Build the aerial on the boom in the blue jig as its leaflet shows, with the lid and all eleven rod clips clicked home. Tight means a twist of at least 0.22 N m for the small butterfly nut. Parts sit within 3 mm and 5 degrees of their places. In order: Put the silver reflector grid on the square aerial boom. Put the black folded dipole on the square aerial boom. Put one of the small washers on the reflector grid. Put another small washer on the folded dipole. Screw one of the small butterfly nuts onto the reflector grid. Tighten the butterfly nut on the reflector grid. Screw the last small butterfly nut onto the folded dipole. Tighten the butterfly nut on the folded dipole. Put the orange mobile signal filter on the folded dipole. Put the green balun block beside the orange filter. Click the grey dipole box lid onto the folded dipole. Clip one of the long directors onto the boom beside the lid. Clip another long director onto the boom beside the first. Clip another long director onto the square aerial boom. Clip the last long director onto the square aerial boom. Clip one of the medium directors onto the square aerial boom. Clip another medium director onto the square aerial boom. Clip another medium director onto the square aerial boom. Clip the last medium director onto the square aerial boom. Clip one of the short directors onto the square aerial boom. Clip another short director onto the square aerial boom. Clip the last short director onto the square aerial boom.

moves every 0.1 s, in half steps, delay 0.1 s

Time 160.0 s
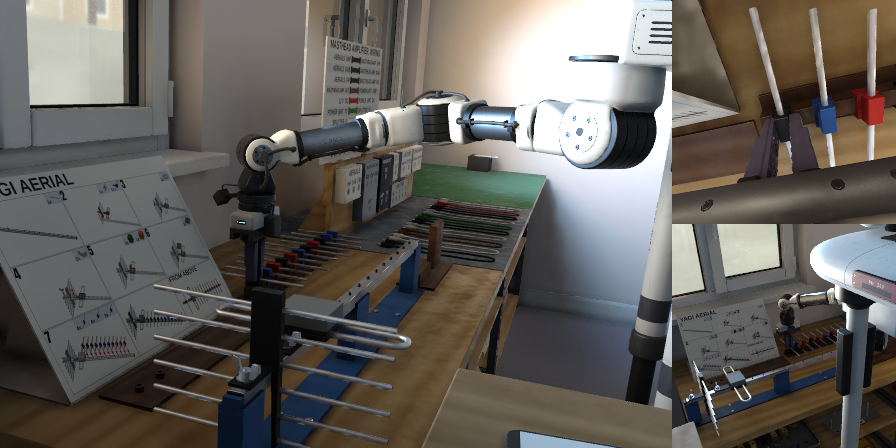C511 R465586550500600500535500594013e550509575

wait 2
R500490500
R502476499
R504460489
R509450475
R520442447
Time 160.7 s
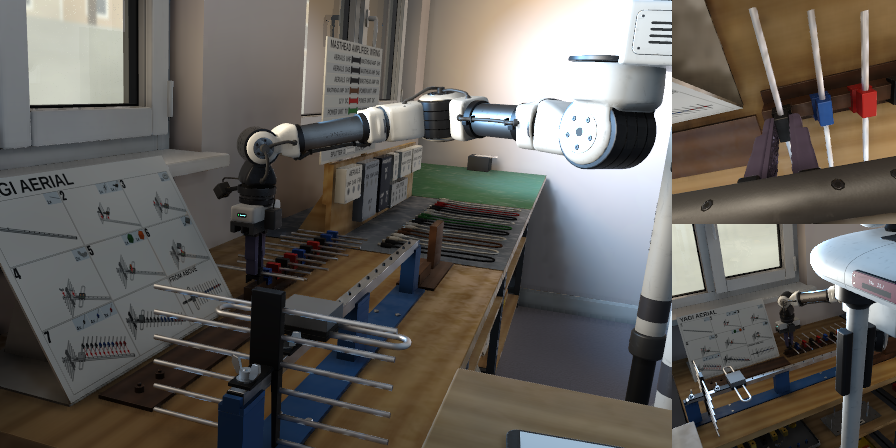C511 R466582550500600500535500594013e551507575

R529438420
R537442401e498472497
R540450391
R542458387
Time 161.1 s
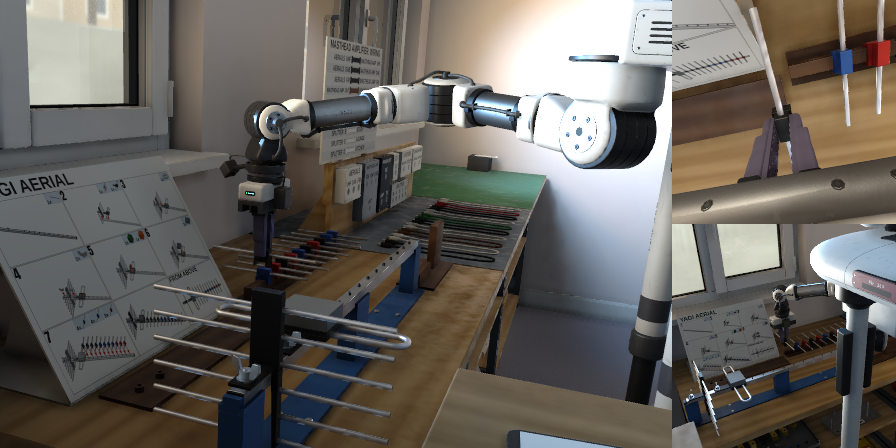C511 R471569535499600500535500594013e551500575

R543462386
R545466385
R544470383
R544476383
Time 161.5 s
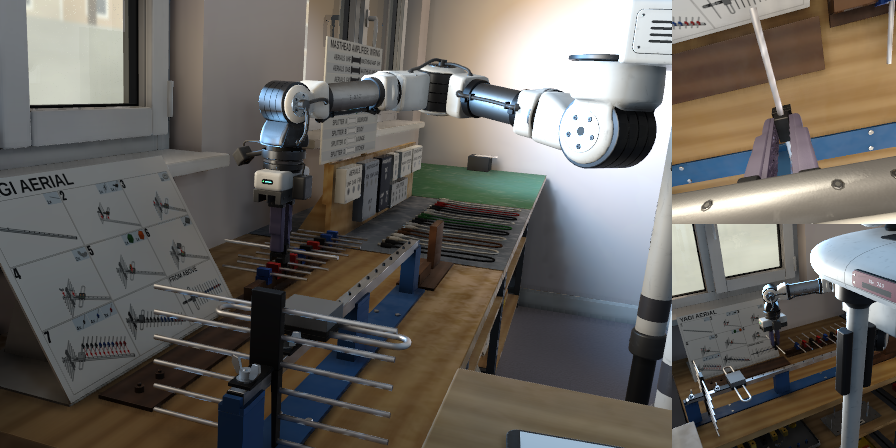C511 R480561511499600500535500594013e547495572

R544478383
R545482382
R544486380
R542494384
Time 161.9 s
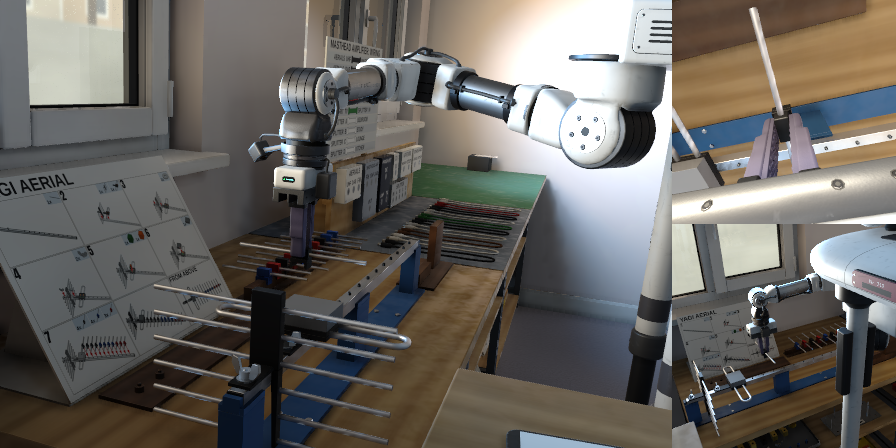C511 R490556486500600500535500594013e537491563

R540504394
R530516421
R521524449
R509518475
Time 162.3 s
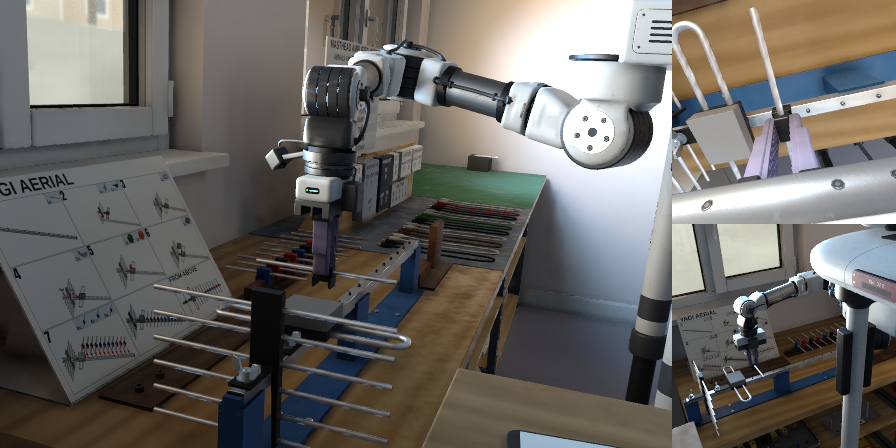C511 R498557465500600500534500594013e526489550

R504508492
R500500500500500500500
hold
R498502501
R500514500
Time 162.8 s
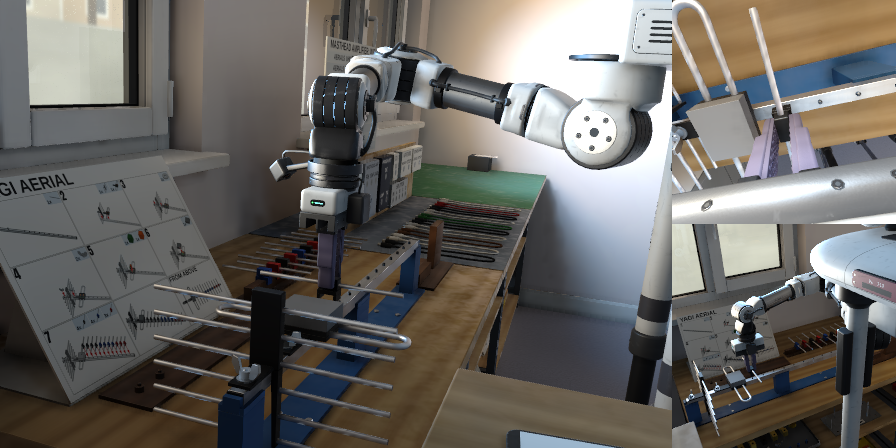C511 R499559462500600500535500594013e524490548

R500528500
R500530500e495522496
R500524500
R500520500
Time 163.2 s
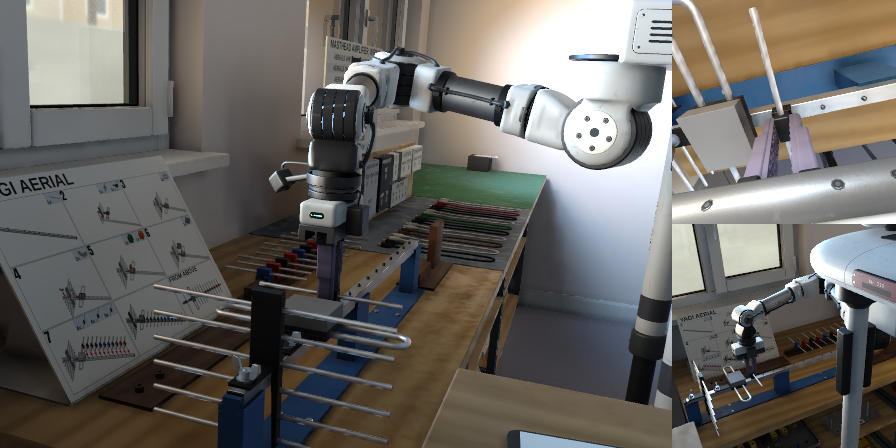C511 R499564462500600500535500594013e524493547

R500520500
R500520500
R500522500
hold
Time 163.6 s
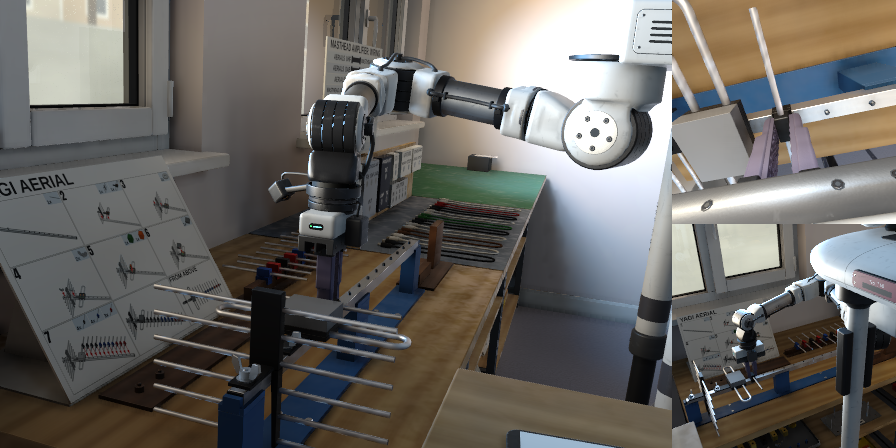C511 R499566462500600500534500594013e524495547

R501522502
hold
hold
R501514502
R500506500502500499513
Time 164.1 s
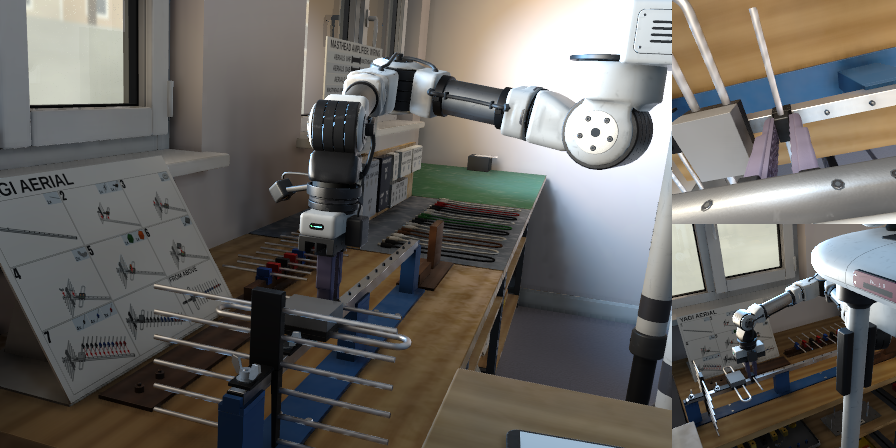C511 R499566462499600500534501594013e524495547

hold
R500504500
hold
hold
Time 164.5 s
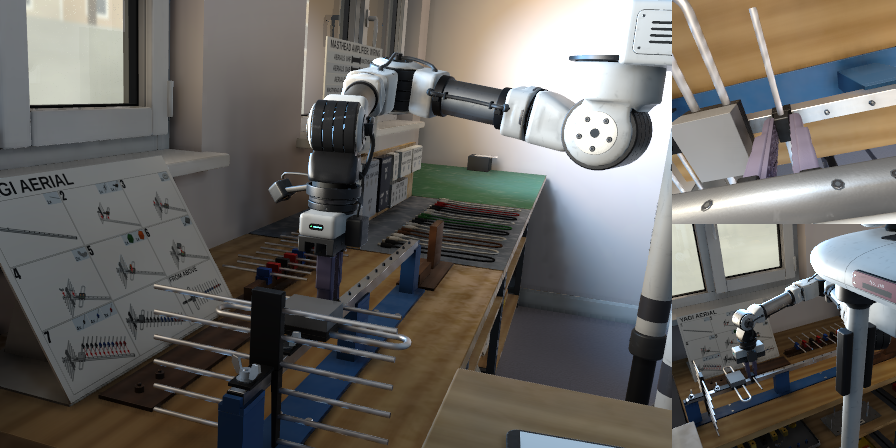C511 R499567462500600500534500594021e523495547

hold
hold
hold
R500482500
R500464503
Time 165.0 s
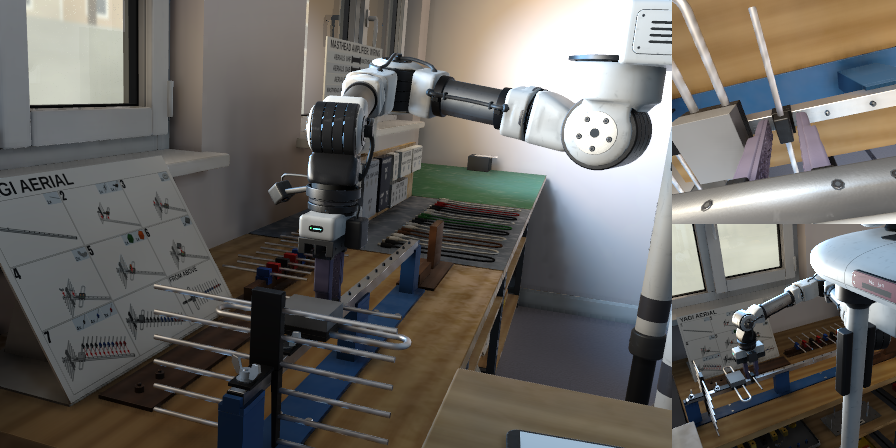C511 R499567462500600500534500594026e523495547

R498454514
R495454529500500500503
R488460563
R482468592
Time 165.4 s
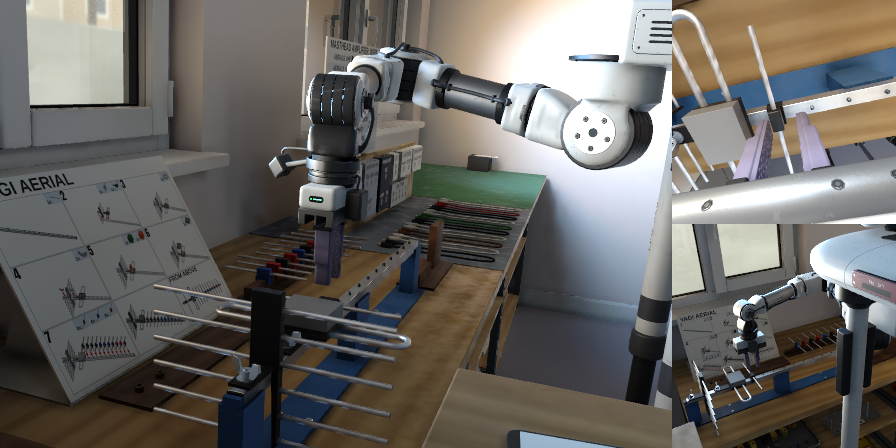C511 R498557466499600500534500594026e526490550

R478482613
R477492621
R475500622e572512568
R475504622500500500500e572516561
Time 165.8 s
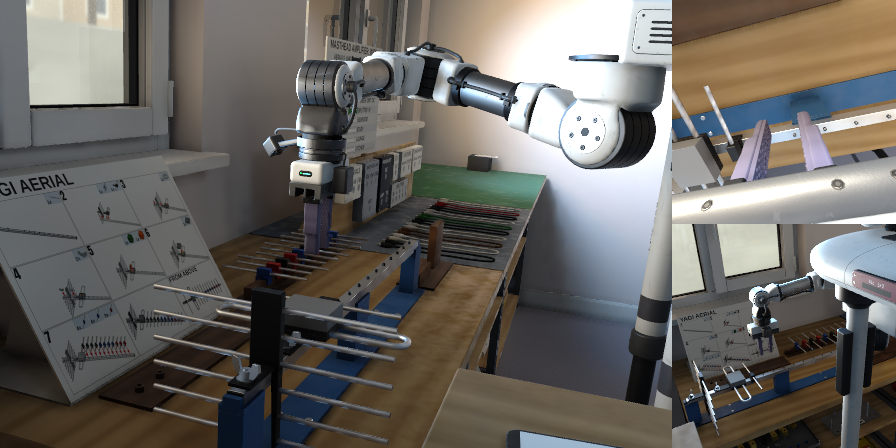C511 R494554490500600500534500594029e539489564

R475510622e567516552
R477514624500500500500e565516546
R478516623
R478518623
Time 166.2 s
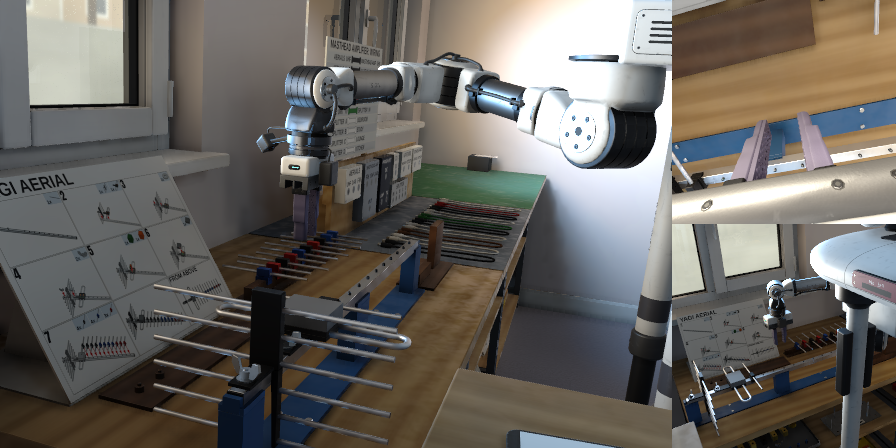C511 R489556515500600500534500594029e553492576

R477522621
R475524622
R477526621
R477528621
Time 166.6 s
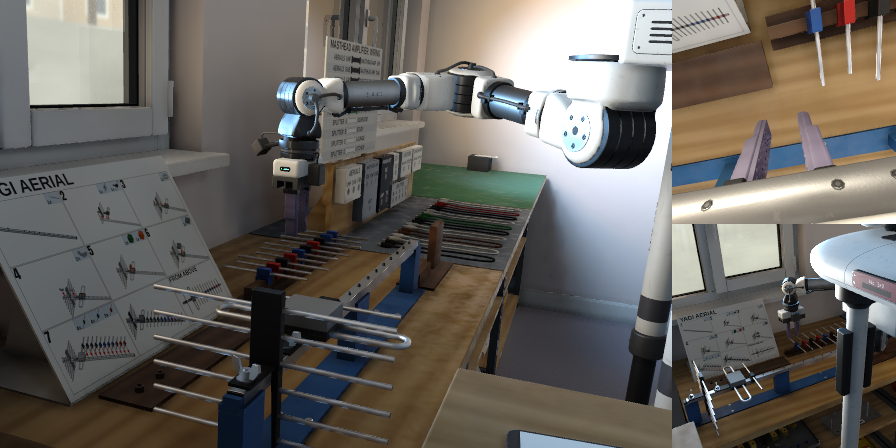C511 R484560541500600500534500594029e563496581

R476532619
R476536617
R479540610
R481544600
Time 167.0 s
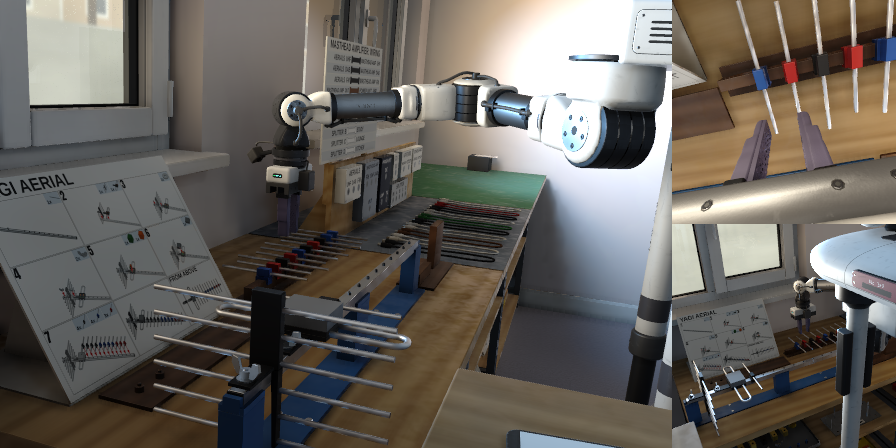C511 R479567566500600500534500594029e567500583

R484544575
R490540546
R495526519
hold
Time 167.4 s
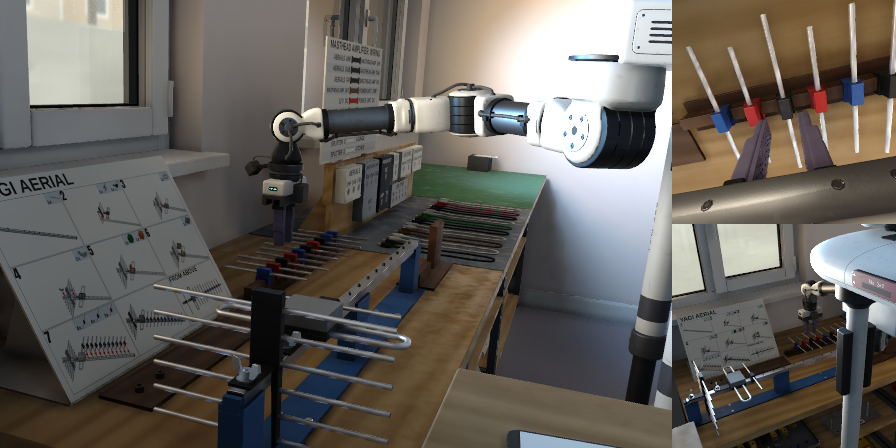C511 R476576580500600500534500594029e565505583

hold
hold
R500522500
R500542500
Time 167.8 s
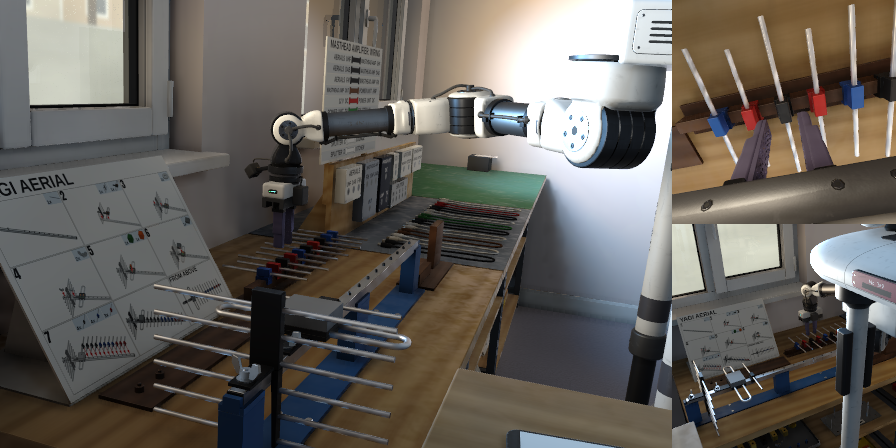C511 R476577580500600500534500594029e565506583

R500548500
R502538499
R502522499
hold
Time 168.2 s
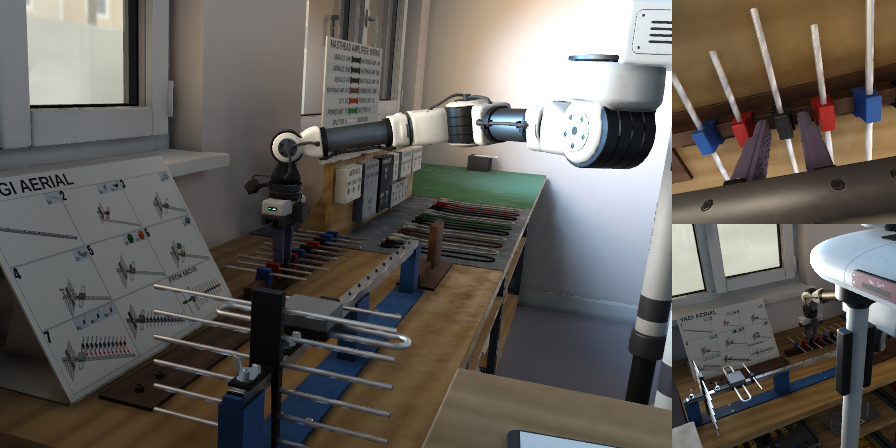C511 R476586580500600500535500594029e565510583

hold
R500500500
R500500500500498500471
hold
R500500500500500500500
hold
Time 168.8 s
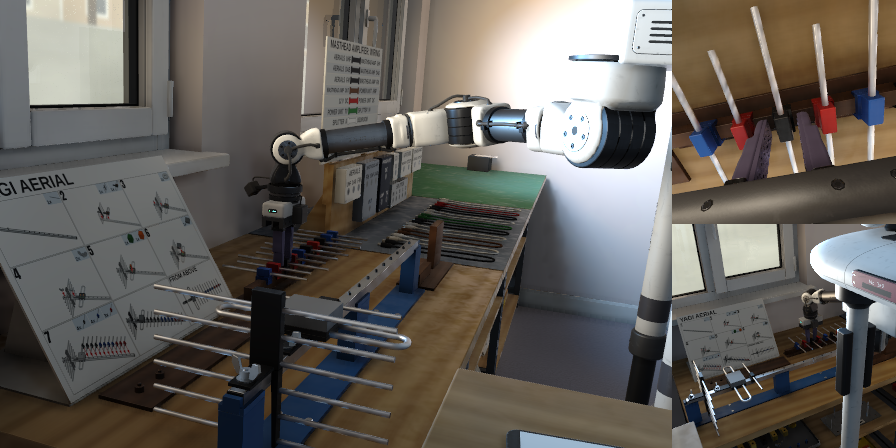C511 R476586580500600500534500594021e565511583

hold
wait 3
R500488500
R500476497
R503460490
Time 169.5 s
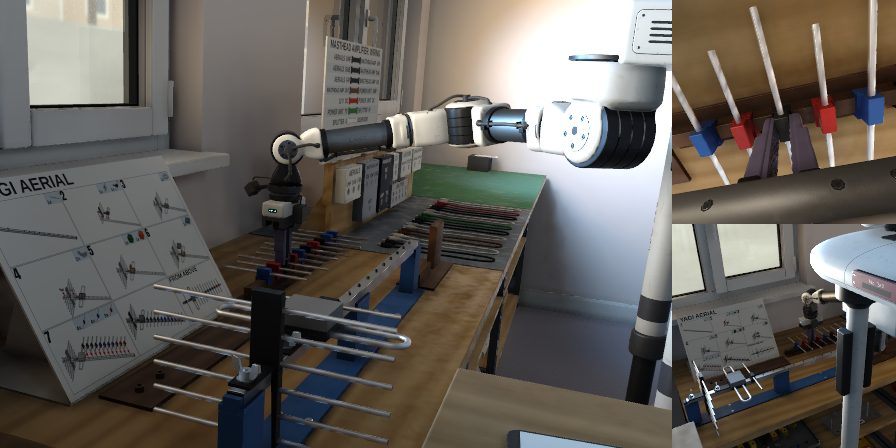C511 R476585580500600500534500594013e565510583

R505448476
R511438446e514472505
R521436416
R525442395
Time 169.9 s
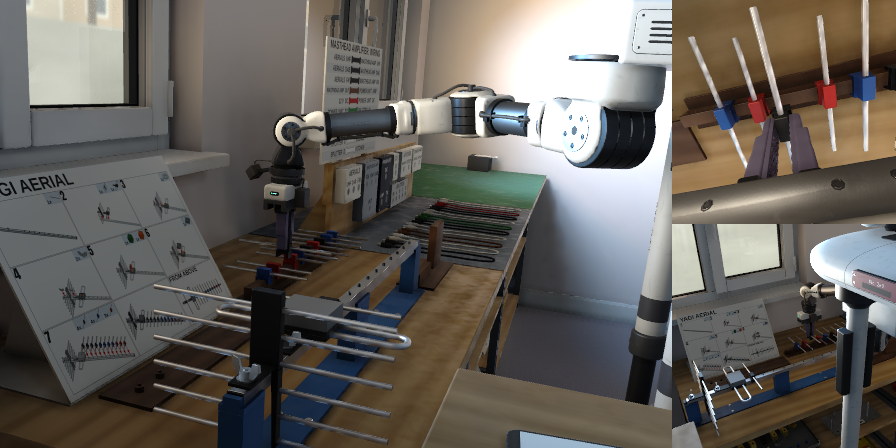C511 R478575574500600500534500594013e567505583

R528450385
R530458378
R531462376
R529468374
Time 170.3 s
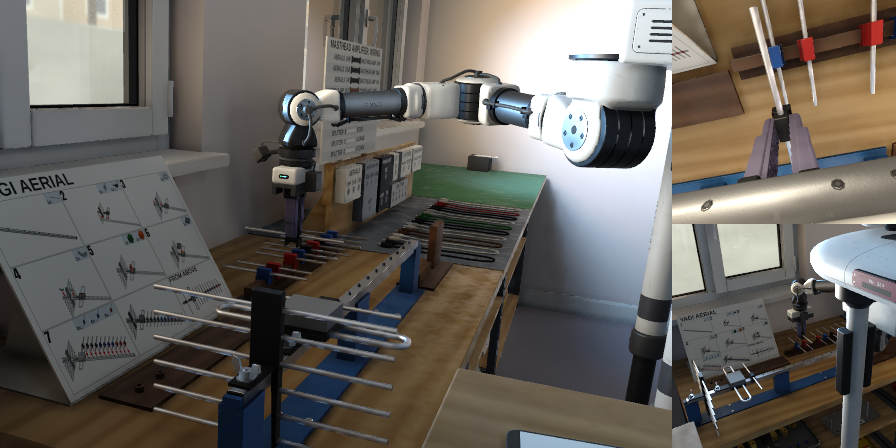C511 R483564551499600501534499594013e567498583

R529472374
R531476373
R531478373499500498500
R531482373
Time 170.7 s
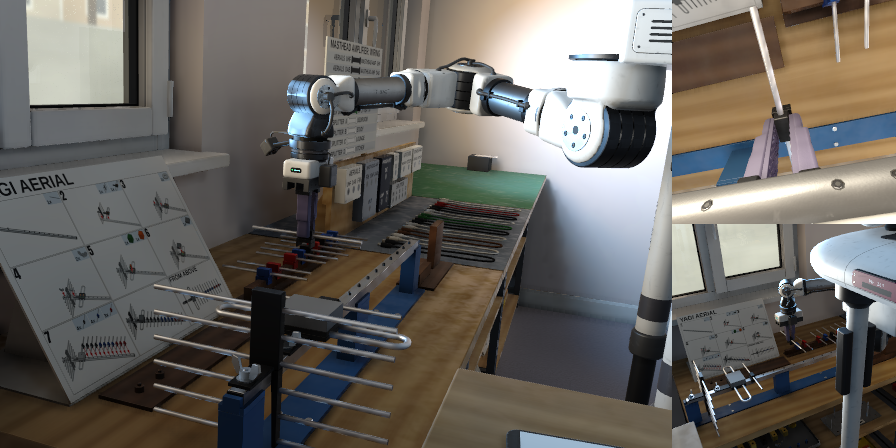C511 R490558525499600501534500594013e561493580

R531484373e439490464
R531490373e430496455
R531494373
R530500378
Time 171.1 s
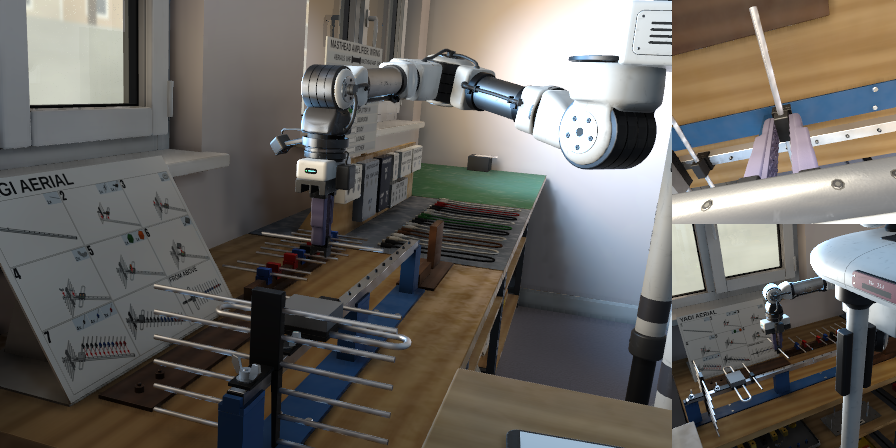C511 R496555499500600500534500594013e548491572

R527510388
R520520414
R513528445
R508520474
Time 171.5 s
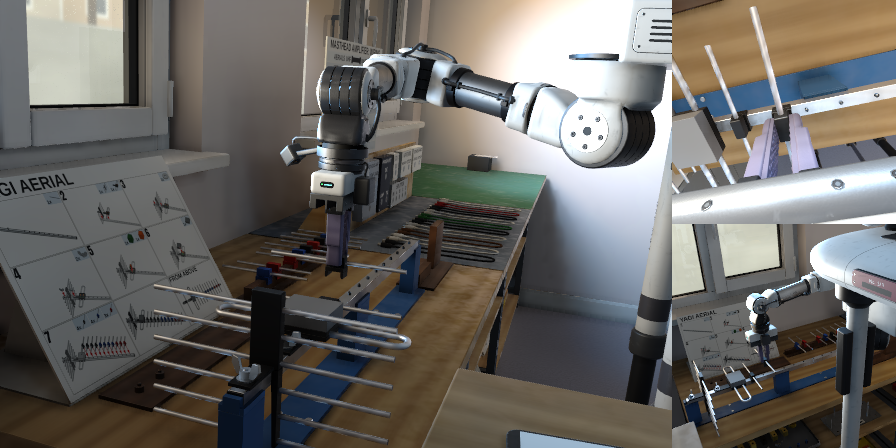C511 R502557476500600500534500594013e534490559

hold
hold
hold
R500516500
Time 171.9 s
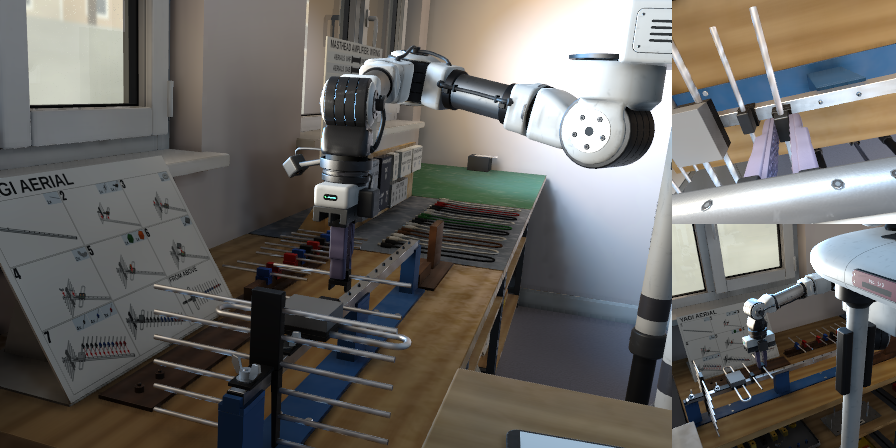C511 R503559472500600500534500594013e532491557

R501530502
R501530502
R500522500
R500520500
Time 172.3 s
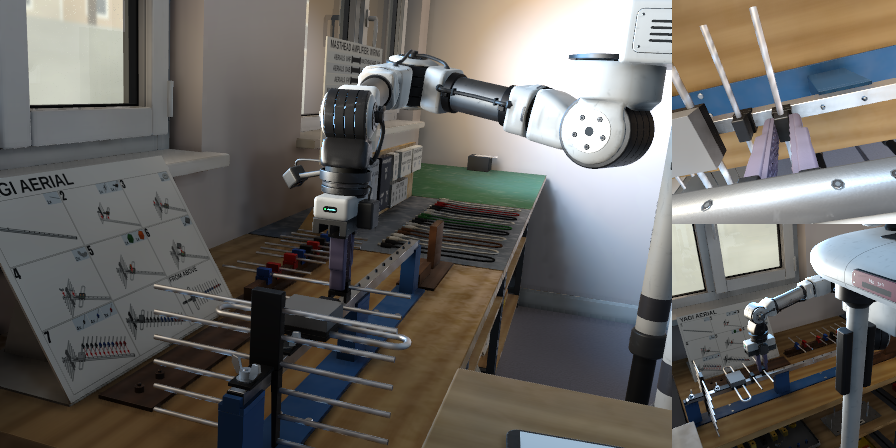C511 R503564472500600500534500594013e531493557

R500520500
R500520500
R500522500
R500524500
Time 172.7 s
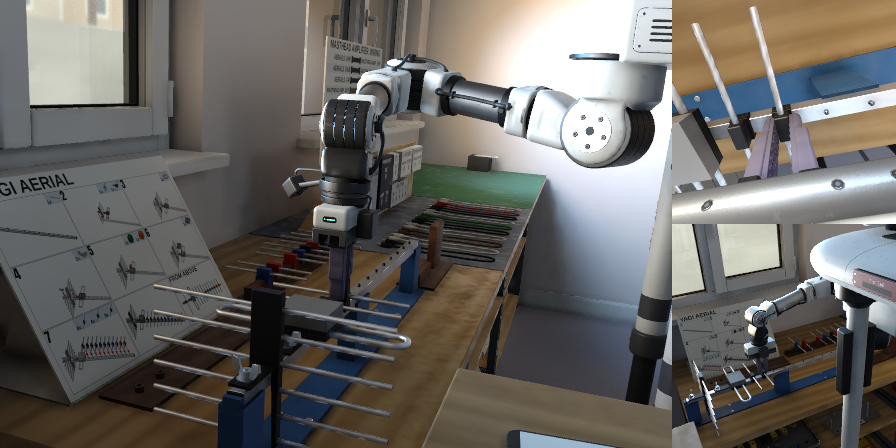C511 R503566472500600500534500594013e531494557

hold
hold
R501514502
R501506502502500499513
hold
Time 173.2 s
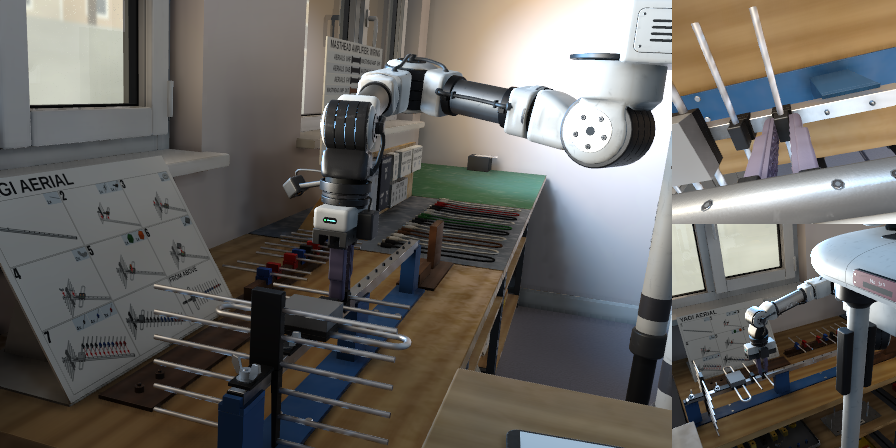C511 R503567472500600500534501594013e531495557

hold
R500502500
hold
hold
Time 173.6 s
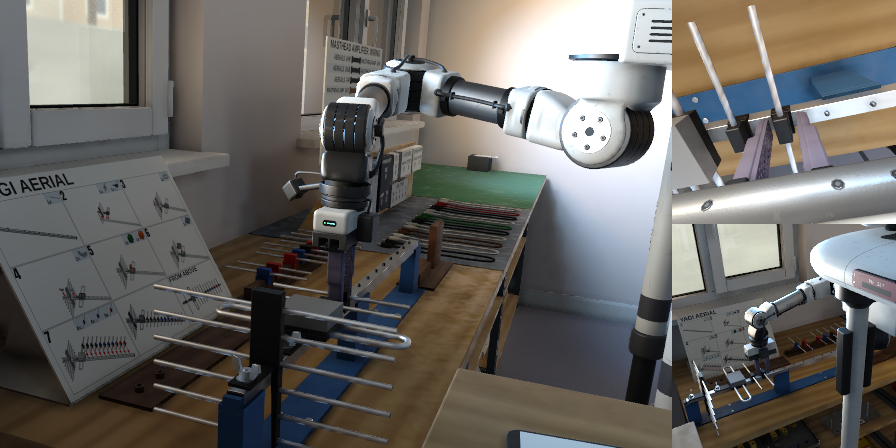C511 R503567472500600500534500594026e530495557

hold
R500482500
R500464503
R498452514
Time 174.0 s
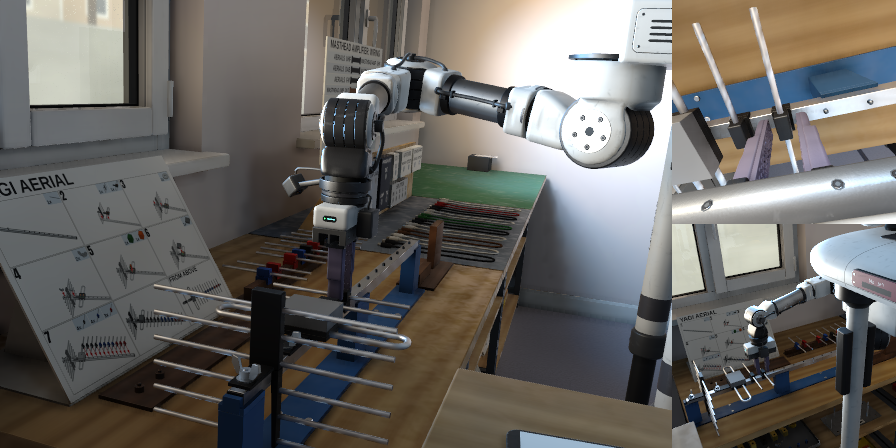C511 R503565472500600500534500594026e531494557

R496454531500500500503
R492458565
R489466597e570498565
R486478617e585502571
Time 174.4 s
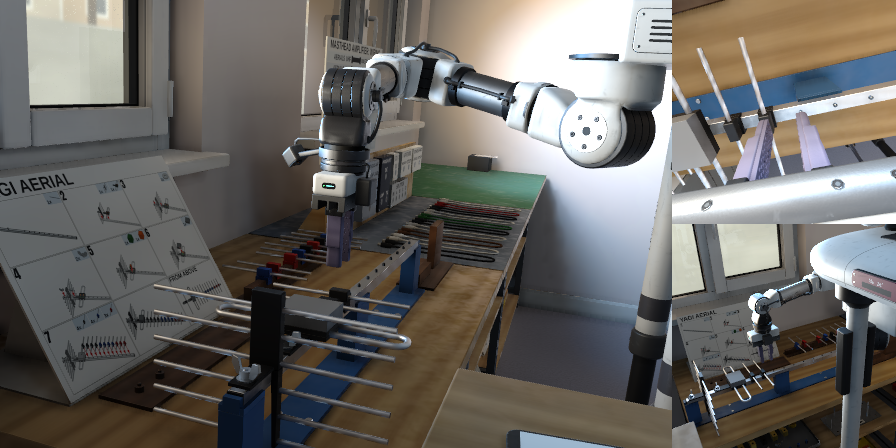C511 R502555482500600501534500594026e536489562

R485488625499500498500e588506566
R485496628
R486502629500500500500
R486508629
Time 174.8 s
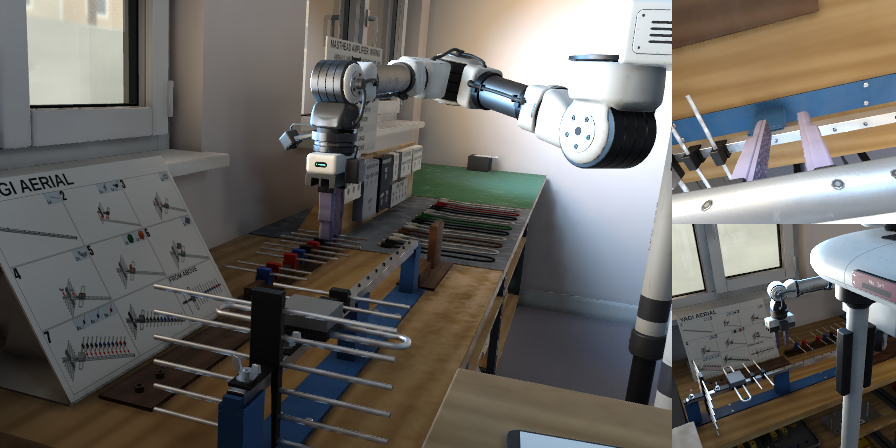C511 R499553508500600500534500594029e554490576

R486510629
R485512628
R485514628
R486516627
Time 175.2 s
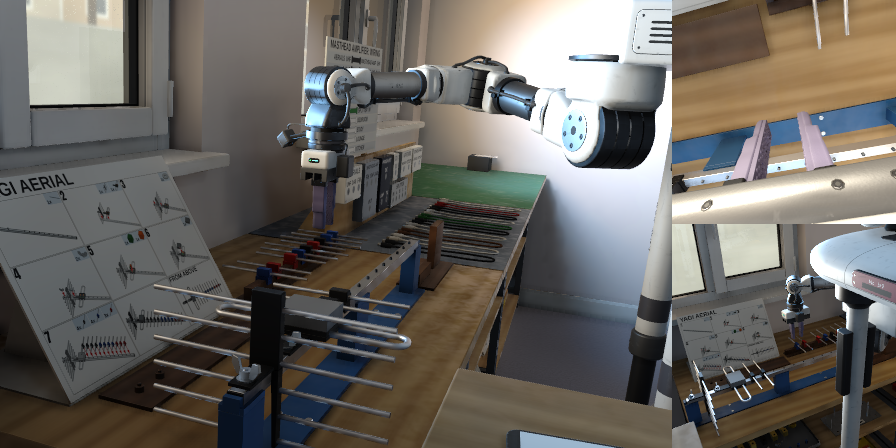C511 R496555535500600500534500594029e570493583

R486518627
R485522628
R485524628e525528509
R485526625e515530506
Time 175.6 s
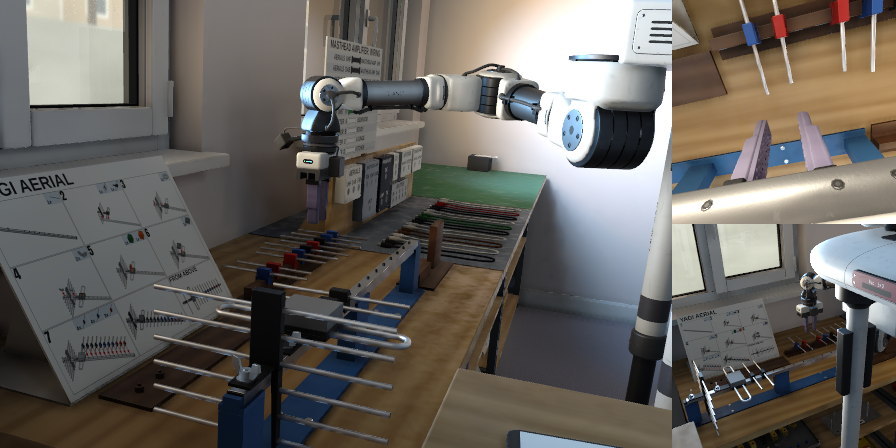C511 R493559562500600500534500594029e578496586

R485528625e507520502
R485532625501500502500e493520500
R484534623
R486540617
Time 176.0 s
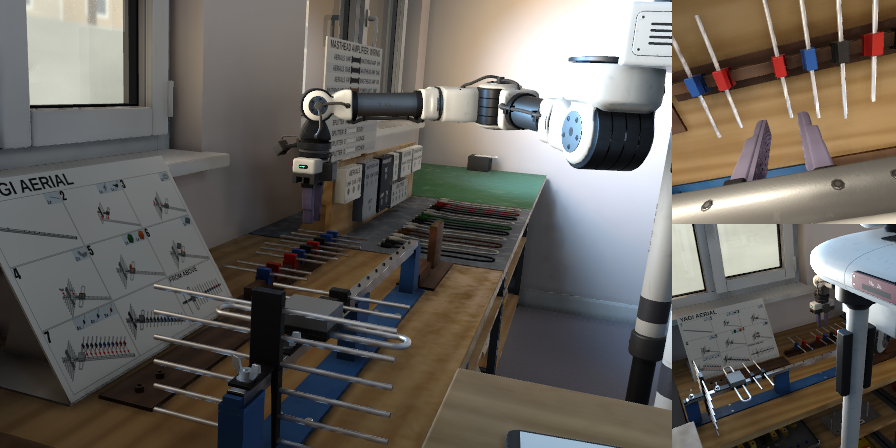C511 R490565588500600499534500594029e580501587

R488544605
R490544579
R491542547
R494526522
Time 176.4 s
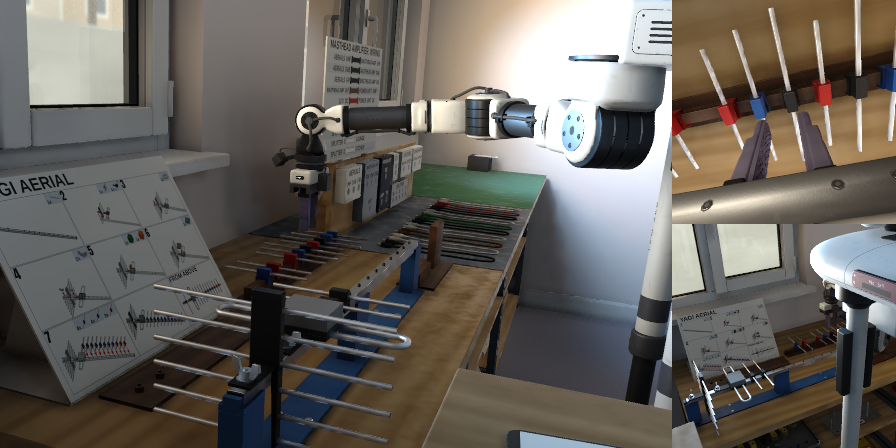C511 R488574608500600499534501594029e575507586

hold
hold
hold
hold
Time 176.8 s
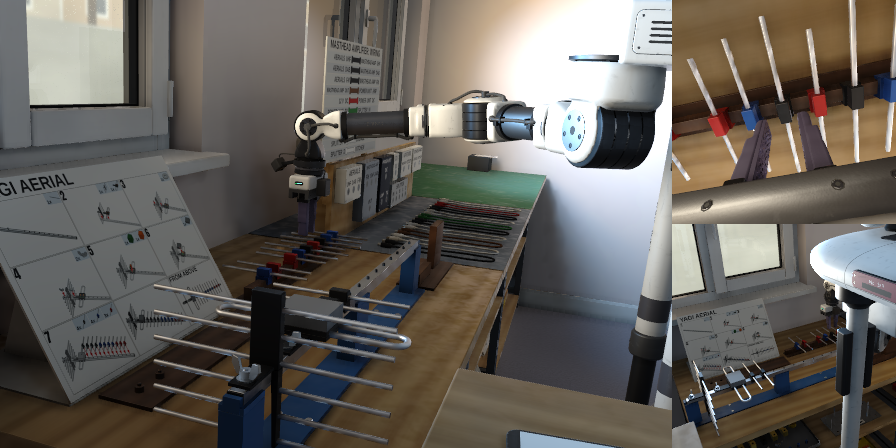C511 R487577610500600500534500594029e573509586

hold
R500522500
R500542500
R500550500
R501540502
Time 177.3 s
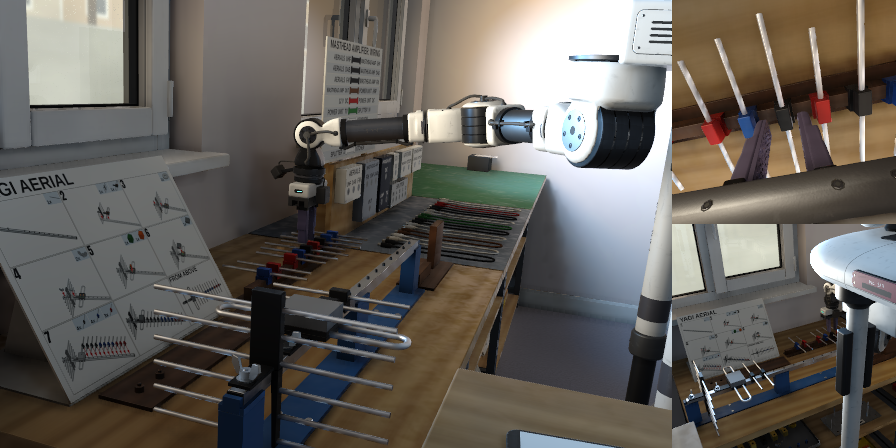C511 R487582610500600500534500594029e573511586

R500522500
R500506500
hold
hold
R500500500500500500471
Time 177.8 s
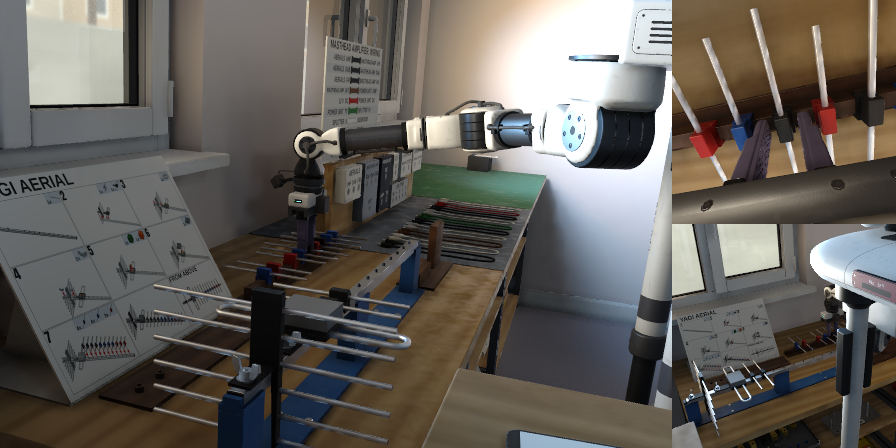C511 R487586610500600500534500594029e573513585

hold
hold
hold
hold
hold
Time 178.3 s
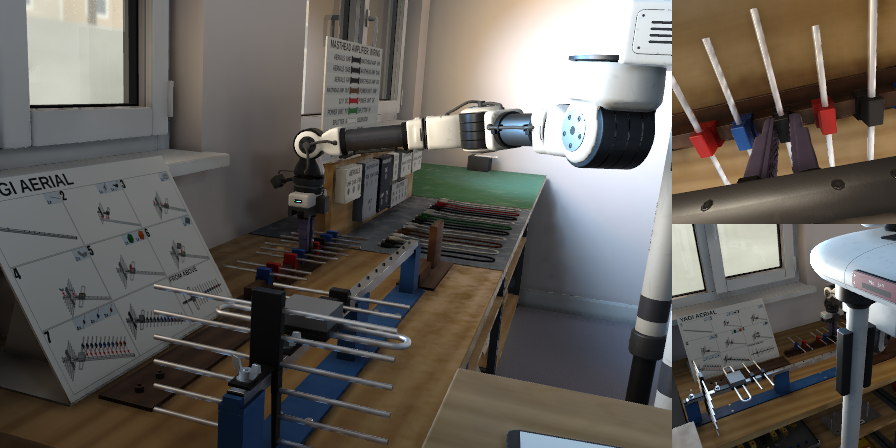C511 R487586610500600500534500594013e573513585

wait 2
R500488500
R500476497
R501458489
R505448474
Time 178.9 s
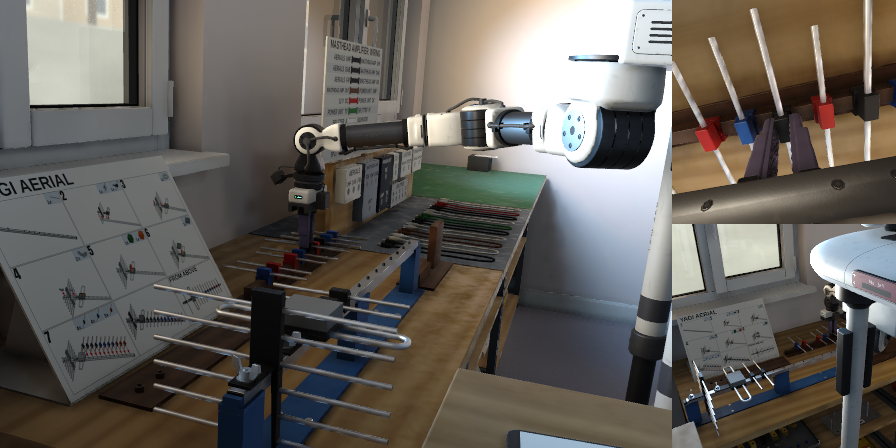C511 R487583609500600500534500594013e573512585

R509440443
R513438412
R516442389
R519448377
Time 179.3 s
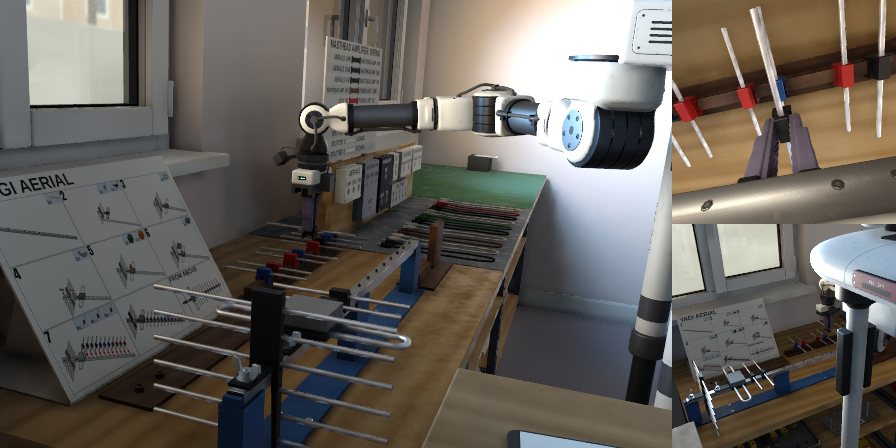C511 R489570596499600501534499594013e578505587

R520458371
R520464371e504480499
R518468370e496486498
R519472367
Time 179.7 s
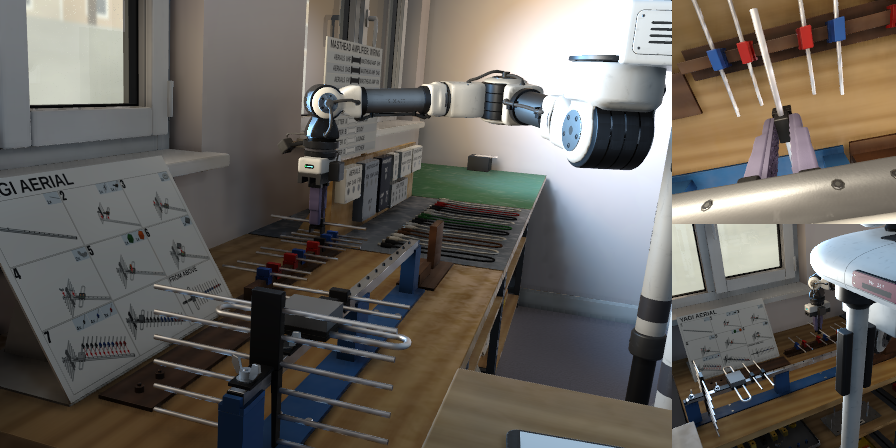C511 R494562569499600501534499594013e582499587

R520476366
R520478366
R519480367
R519484367499500498500
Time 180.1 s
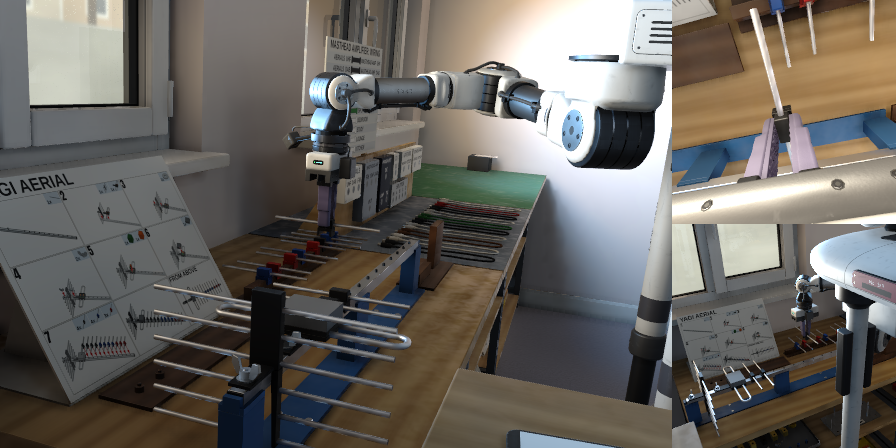C511 R498556542499600501534499594013e578495586

R519488367
R519490367
R520494366
R519498367e414492457
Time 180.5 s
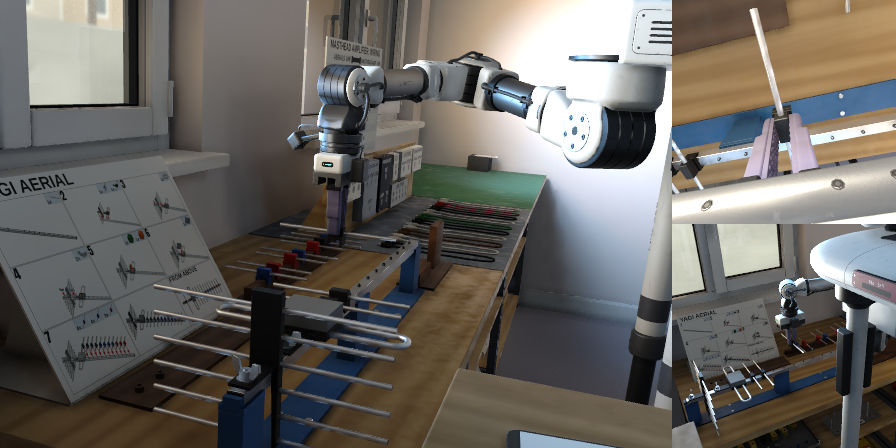C511 R502554514500600501534500594013e565491581

R518506373e411500450
R518512383e415502445
R515522411e433504453
R509528443e454512467
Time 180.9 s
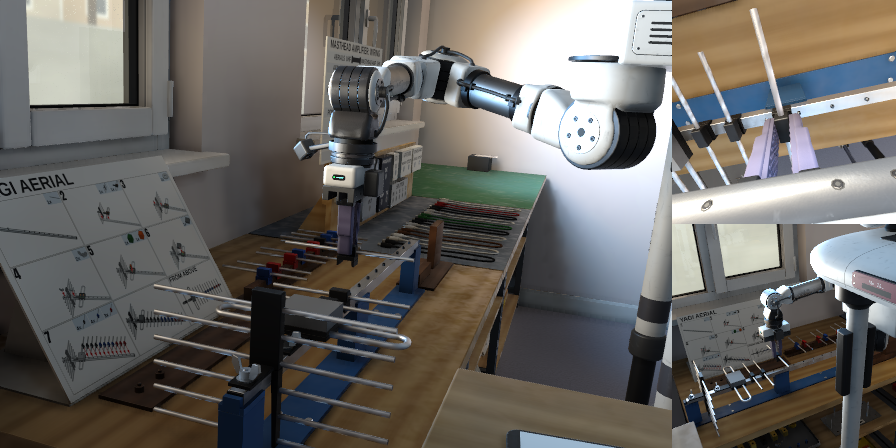C511 R506556488500600500534500594013e546490570

R504520472
hold
hold
R500500500
R500504500
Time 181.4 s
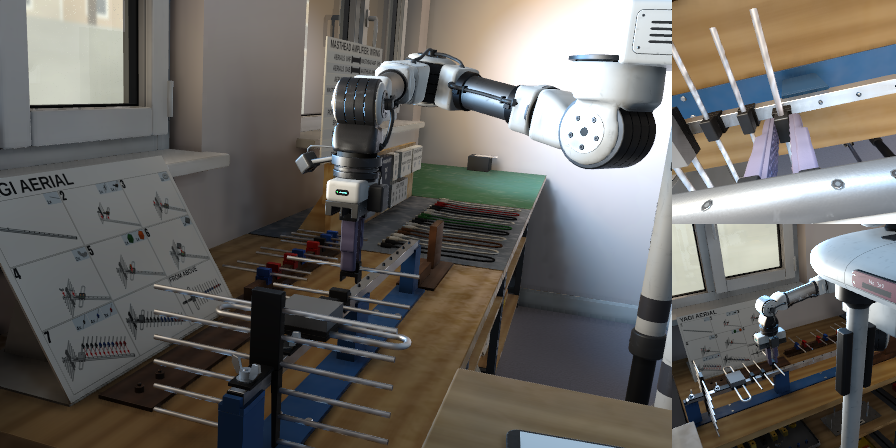C511 R507559483500600500534500594013e540491566

R500516500
R498528501
R500528500
R501524502
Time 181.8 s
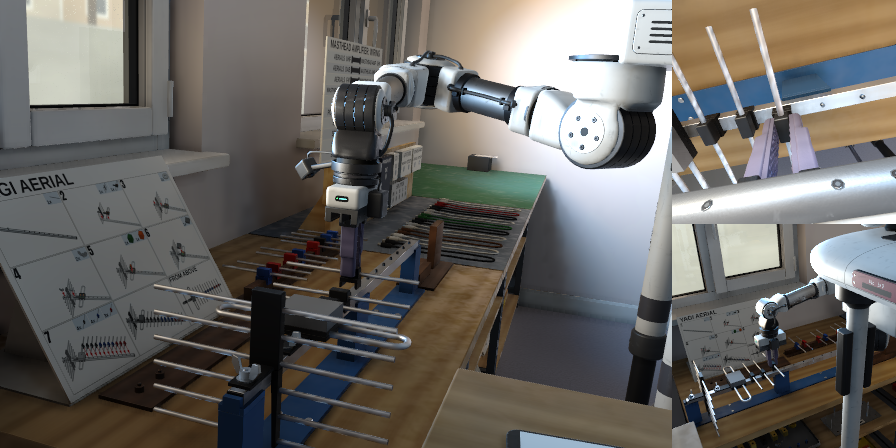C511 R507562483500600500534500594013e540493566

R501520502
R500520500
R500520500
R500522500
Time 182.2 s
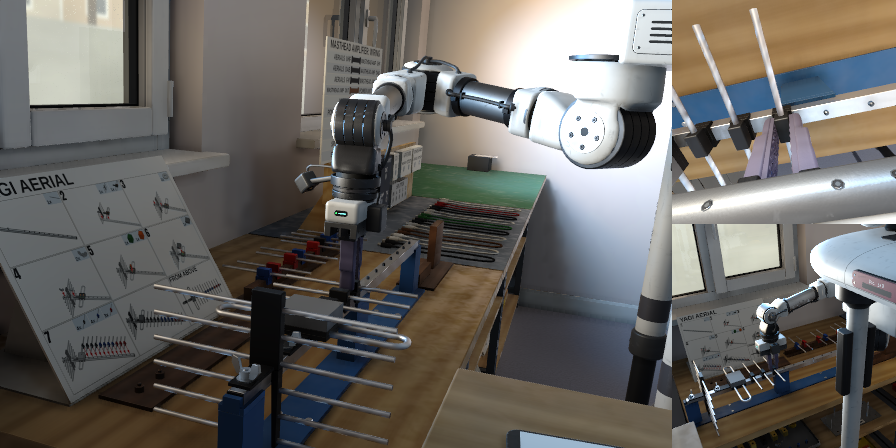C511 R507566483500600500534500594013e539495566

hold
hold
R501514502
R500506500500500497513
